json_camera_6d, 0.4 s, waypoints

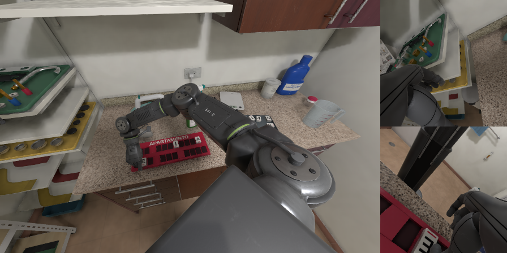R -229 172 604, -1 66 75, 23 73 -65, 32, tips 13 9 92, 13 70 92, 5 37 61, -9 34 53, -18 33 48. L -449 16 291, 0 67 74, 66 56 -50, 81, tips 13 10 103, 18 -89 104, 3 -90 105, -11 -90 102, -24 -88 86. Base. Head -41 48. Camera 1525, 0 -67 -75
{"right": {"position": [-0.229, 0.172, 0.604], "rotation": [0.973, -0.168, 0.158, 0.231, 0.728, -0.645], "gripper": 0.032, "thumb": [0.013, 0.009, 0.092], "index": [0.013, 0.070, 0.092], "middle": [0.005, 0.037, 0.061], "ring": [-0.009, 0.034, 0.053], "little": [-0.018, 0.033, 0.048]}, "left": {"position": [-0.449, 0.016, 0.291], "rotation": [0.751, -0.491, 0.441, 0.660, 0.559, -0.502], "gripper": 0.081, "thumb": [0.013, 0.010, 0.103], "index": [0.018, -0.089, 0.104], "middle": [0.003, -0.090, 0.105], "ring": [-0.011, -0.090, 0.102], "little": [-0.024, -0.088, 0.086]}, "base": [0.000, 0.000, 0.000], "head": [-0.719, 0.839]}

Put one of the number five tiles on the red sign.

{"right": {"position": [-0.224, 0.185, 0.585], "rotation": [0.975, -0.162, 0.151, 0.221, 0.728, -0.649], "gripper": 0.032, "thumb": [0.013, 0.008, 0.092], "index": [0.012, 0.069, 0.092], "middle": [0.005, 0.036, 0.063], "ring": [-0.009, 0.034, 0.055], "little": [-0.018, 0.033, 0.049]}, "left": {"position": [-0.449, 0.016, 0.291], "rotation": [0.751, -0.491, 0.442, 0.660, 0.559, -0.501], "gripper": 0.081, "thumb": [0.013, 0.010, 0.103], "index": [0.018, -0.089, 0.104], "middle": [0.003, -0.090, 0.105], "ring": [-0.011, -0.090, 0.102], "little": [-0.024, -0.088, 0.086]}, "base": [0.000, 0.000, 0.000], "head": [-0.717, 0.839]}
